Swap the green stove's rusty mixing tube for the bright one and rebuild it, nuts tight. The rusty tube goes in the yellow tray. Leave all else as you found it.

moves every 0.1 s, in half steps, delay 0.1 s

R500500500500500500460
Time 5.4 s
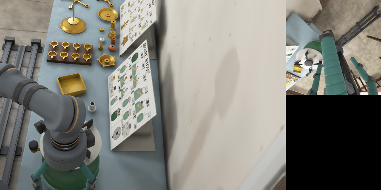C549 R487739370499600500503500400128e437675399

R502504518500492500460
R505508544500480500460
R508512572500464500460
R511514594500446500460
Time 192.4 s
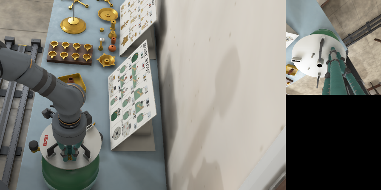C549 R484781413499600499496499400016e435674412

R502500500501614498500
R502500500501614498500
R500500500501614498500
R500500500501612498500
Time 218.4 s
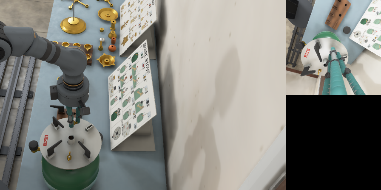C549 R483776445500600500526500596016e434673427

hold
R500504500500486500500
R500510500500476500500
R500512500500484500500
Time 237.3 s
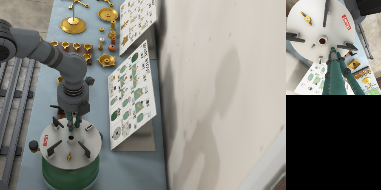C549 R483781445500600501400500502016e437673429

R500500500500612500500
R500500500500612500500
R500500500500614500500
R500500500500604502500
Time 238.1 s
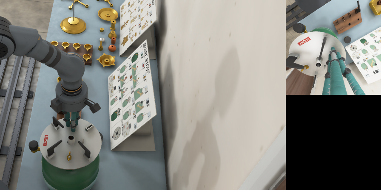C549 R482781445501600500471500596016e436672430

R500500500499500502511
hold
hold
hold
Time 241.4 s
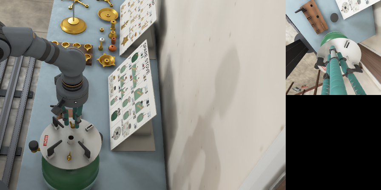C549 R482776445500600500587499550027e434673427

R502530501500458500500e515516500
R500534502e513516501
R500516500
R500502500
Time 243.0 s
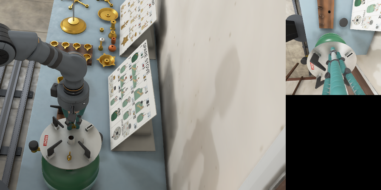C549 R483781445499600499574501567016e436675427

R502500500502604500500
R502500500501614498500
R502500500501614498500
R500500500501612498500
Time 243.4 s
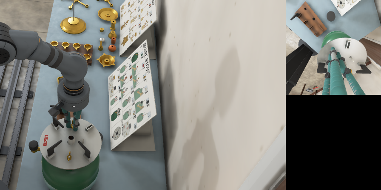C549 R483781445499600499600501491016e437675428

R500500500501614498500
R500500500502614500500e494500493
R500500500502612500500
R500500500501612498500
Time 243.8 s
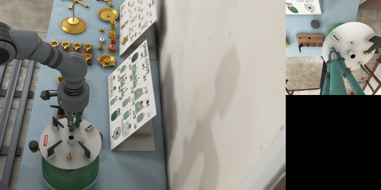C549 R483781445499600500557501418016e437675427

R500500500500614498500
R500500500500614500500
R500500500500612500500
R500500500500614500500
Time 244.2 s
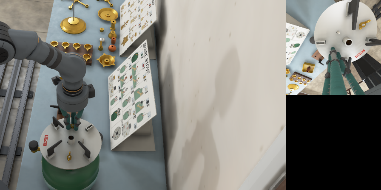C549 R482781445500600500473500404016e436674428

R500500500500614500500e498502499
R500500500500614502500
R500500500500614502500
R500500500500614502500
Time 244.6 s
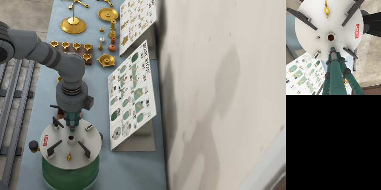C549 R482781445501600500409501458016e436674428

R500500500500614502500
R500500500502612501500
R500500500502614501500
R500500502502614501500
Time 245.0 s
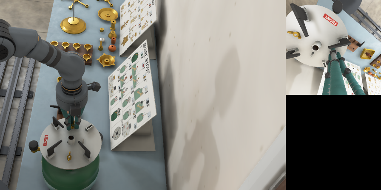C549 R482781445501600499410501543016e436673429

R500500500502614501500
R500500500502614501500e501502496
R500500500502588501500
R500500500502542501500
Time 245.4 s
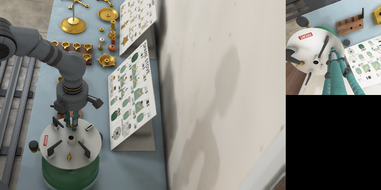C549 R482781446500600499467501594016e437673429

hold
hold
R500500500502500500511
hold
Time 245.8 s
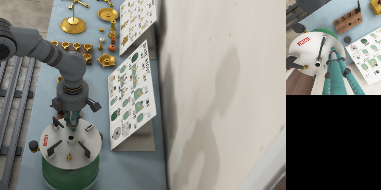C549 R482781446500600499472501596017e436673429

hold
hold
R500498500
R500480500
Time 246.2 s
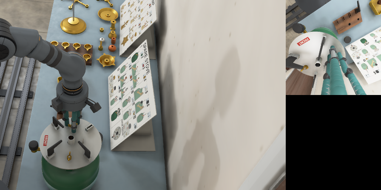C549 R482781446500600500472500596027e436673429

R500464498500492500500
R500472498500450500500
R500492498500408500500
R502502500498390500500
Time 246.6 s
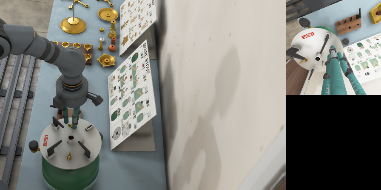C549 R482776445500600500440500580027e434672428

R502502500498386500500
R500500502500388500500
R498500500500386498500
R500500498500386498500
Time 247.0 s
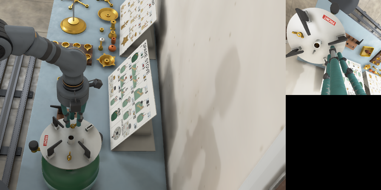C549 R483776445500600500400500505027e434672428

R500500500500388500500
R500500500500386500500
R502500500500386498500
R502500500500386498500
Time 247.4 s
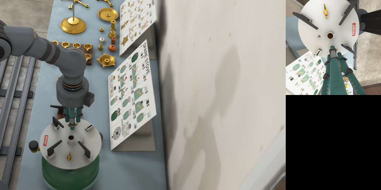C549 R483776445500600500433500426027e434672427

R500500500498388500500
R500500500498388500500
R500500502500386500500
R500500500500386500500
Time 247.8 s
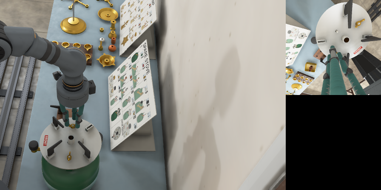C549 R483776445500600500512500401027e434673427

R500500498500386498500
R500500500500388498500
R500500500498386500500
R500500500498386500500
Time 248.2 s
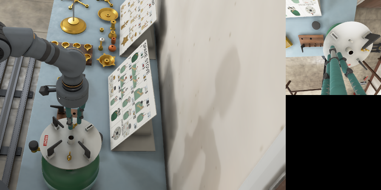C549 R483776445500600500584500446027e434673427

R500500500500386500500e499506494
R500500500500388498500
R498500500500388498500
R500500502498386500500
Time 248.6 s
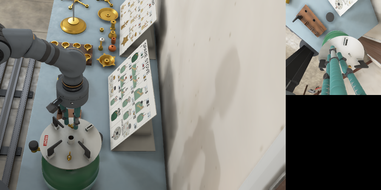C549 R482776445500600500595499530027e434674426

R500504500498394500500
R501520498500436500500
R501534496500480500500
R500526498
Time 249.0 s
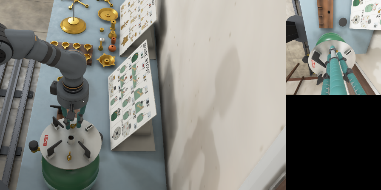C549 R483780445500600500569500573027e436675427

R500508500
hold
hold
R500500500500500500482
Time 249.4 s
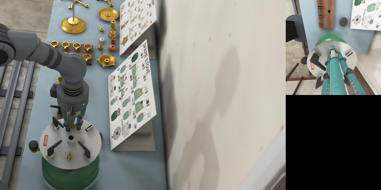C549 R483781445500600500569500572027e436675427

hold
R500500500
hold
hold
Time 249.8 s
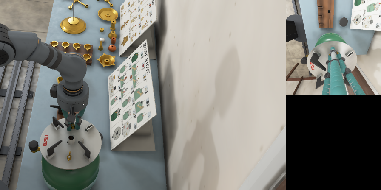C549 R483781445500600500569500572017e436675427

hold
hold
hold
R500500500500508498500
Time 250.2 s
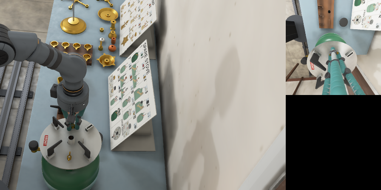C549 R483781445499600500569500572016e436675427

R500500500500546498500
R500500500500586500500
R500500500500604500500
R500500500500608500500e498502499
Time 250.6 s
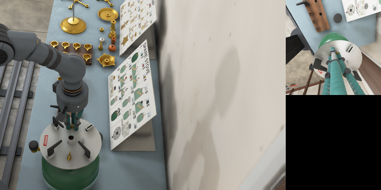C549 R482781445500600500597499526016e436675427

R500500500500610502500
R500500500500608502500
R500500500500608502500
R500500500500608502500
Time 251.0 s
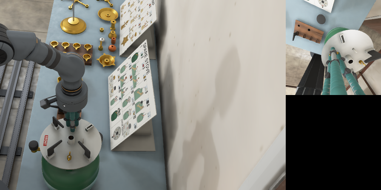C549 R482781445501600500584499446016e435675427

R500500500502608501500
R500500502502610501500
R500500502502610501500
R500500502502604501500
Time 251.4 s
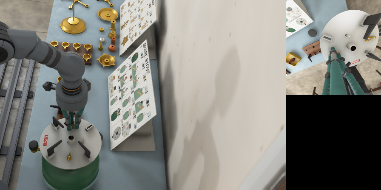C549 R482781445501600499516499401016e436674428

R500500500504586501500e500506494
R500500500504566501500
R500500500502560501500
R500500500502558501500
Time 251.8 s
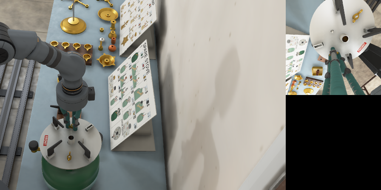C549 R482781446500600499460499409016e436675428

R500500500502558500500
R500500500502558500500
R502500500502558501500
R502500500504558501500
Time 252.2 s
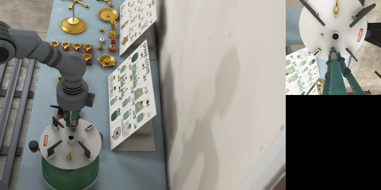C549 R482782446500600499424499435016e436675428

R502500500504558499500
R502500500502558500500
R502500500502558500500
R502500500502558500500
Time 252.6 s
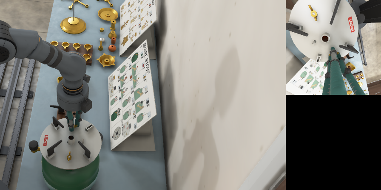C549 R483782446500600499403500474016e436674429

R502500500502558500500
R502500500502554500500
R502500500502534500500
hold
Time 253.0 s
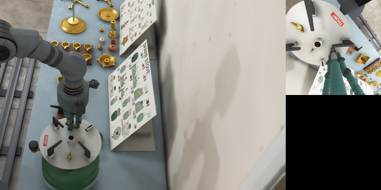C549 R483782446500600499400500510016e437674429

hold
R502500500502526500500
R502500500502544500500e496504491
R502500500502532500500
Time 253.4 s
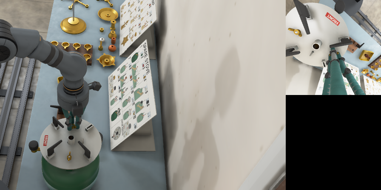C549 R483782446499600499404500526016e437674429

hold
hold
R502500500504504499511
hold
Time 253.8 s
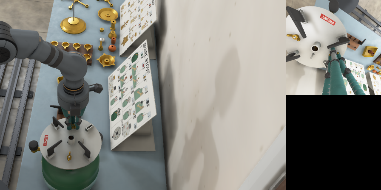C549 R483781446500600499405500531018e437675428

R500500500
hold
R499496502
R498472500
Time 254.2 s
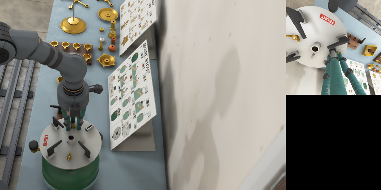C549 R483781445500600500405500532027e436675428

R500446500500498500500
R500422502500492500500
R504408507498482500500
R520410530498460500500
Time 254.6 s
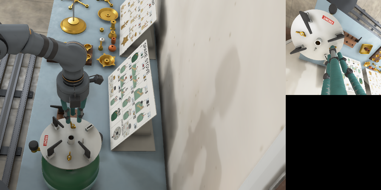C549 R483765446501600500403500525027e430670427

R539426556498440500500
R554464573498428500500
R557504578498422500500
R548542566498420500500
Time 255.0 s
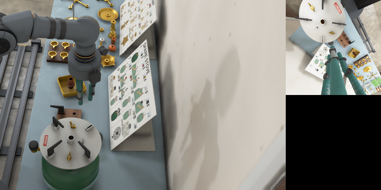C549 R494756460500600500403500475027e440674436

R536566551500418498500
R525578535501420498500
R519582524501420498500
R515584517500420498500
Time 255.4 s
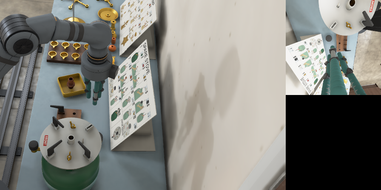C549 R500772469500600500435500424027e449681444

R510586514500420498500
R507588511501420498500
R506588507502420500500
R506592507502420500500
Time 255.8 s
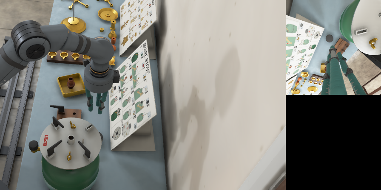C549 R501791471499600500491500400027e455689447

R506596509501420498500e525554510
R506604509500422498500
R506608507500424498500
R506604509501436498500
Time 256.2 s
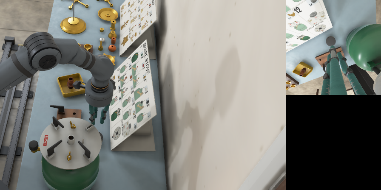C549 R503813473499600499549500413027e462703451

R506594507501450498500
R503578503501470498500
R500562502501488498500
R502534500500496500500
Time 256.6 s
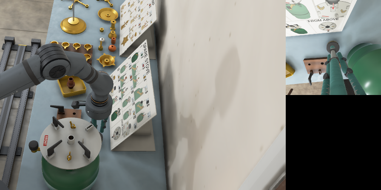C549 R503831474500600500569500428027e467715454

R502510500
R500500500
hold
hold
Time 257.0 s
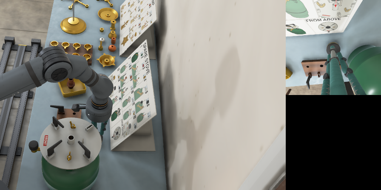C549 R503833474500600500570500428027e467716454

hold
R500502500500500500539
R500506500
R500506500
R500506500
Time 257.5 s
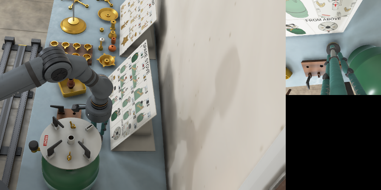C549 R503833473500600500570500428039e467716454

R500506500
R498506499
R498506499
R500510500
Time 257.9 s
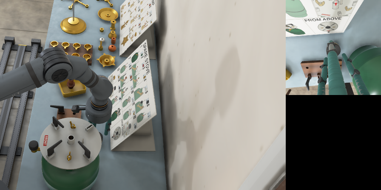C549 R503835473500600500570500428066e468717454

R502524500
R502540500
R500542500
R500532502501500498500
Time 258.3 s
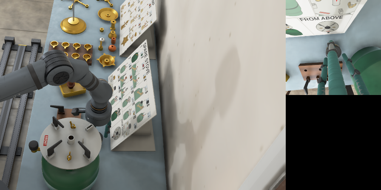C549 R503841473499600500570500428066e469723455

R500516502
hold
R500500500
hold
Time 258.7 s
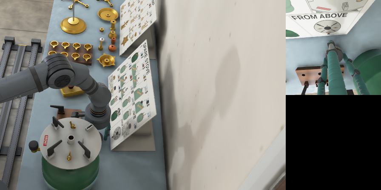C549 R503844473500600500570500428066e469724456

R500500500500500500480
hold
hold
hold
hold
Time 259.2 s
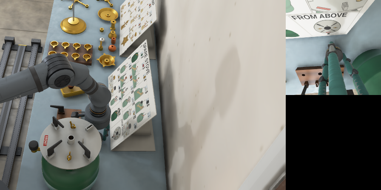C549 R503844473500600500570500428056e469724455

hold
hold
hold
R500496500
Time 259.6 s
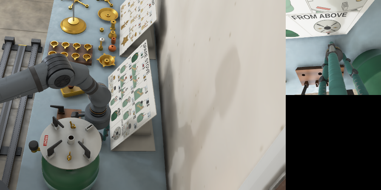C549 R503844473500600500570500428056e469724455

R500472500
R500442500500498500500
R498414499500494500500
R498394499500490500500
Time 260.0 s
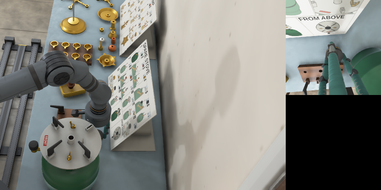C549 R503838473501600500570500429056e468719455

R497384497499486502500
R497378497499482502500e468428479
R497376495498480500500
R496376491500478500500
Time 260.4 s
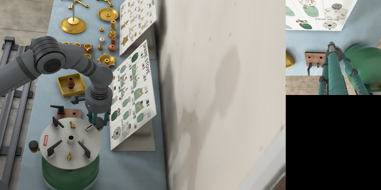C549 R503810473501600500578500438056e459698449

R493376487500476502500
R492378484499476502500
R491380480498474500500
R487380472498474500500
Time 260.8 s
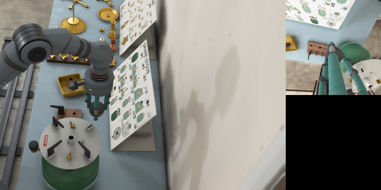C549 R501783470500600501588500453056e451684444

R482384461498476500500
R477394448498476500500
R467416426498476500500
R458442407499478502500
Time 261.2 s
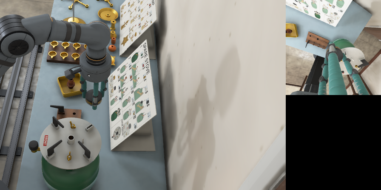C549 R498762462501600500595499469056e444677438

R454470398500480502500
R454494398500482500500
R459512411498486500500
R467526428499490502500
